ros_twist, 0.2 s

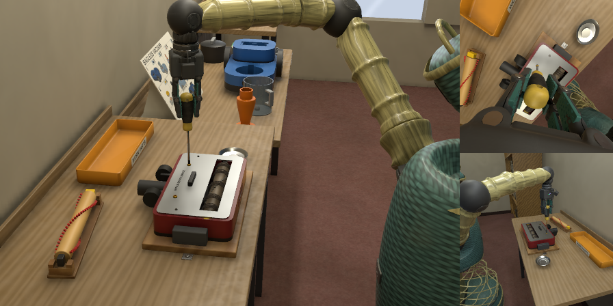R 681 -282 202, 0 0 -100, -96 -29 0, 31. Camera 432 1051 744, 9 -89 -44, -99 -11 2

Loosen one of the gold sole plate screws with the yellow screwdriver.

twist: {linear: {x: -0.005, y: 0.003, z: 0.002}, angular: {x: 0.01, y: -0.01, z: 2.09}}
gripper: {position: 0.021}
